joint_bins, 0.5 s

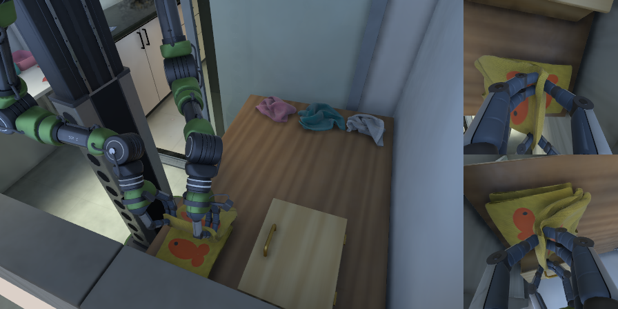R joints -10 -37 122 -34 -71 -70, 315 -218 139, 37 21 -91, -12 98 17, 4, tips 0 -10 143, 12 11 146, -12 11 146. L joints -46 14 78 26 -53 133, 442 -202 140, 12 -7 -99, 13 -99 9, 3, tips 0 9 143, 12 -11 146, -12 -12 145. Torso joints 795. Base. Camera 738 -506 813, -39 61 -69, 87 48 -7

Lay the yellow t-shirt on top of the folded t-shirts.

136 130 112 109 143 131 0 128 128 128 128 128 128 128 128 128 124 136 101 143 153 114 0 128 128 128 128 128 128 128 128 128 128 128 128 128
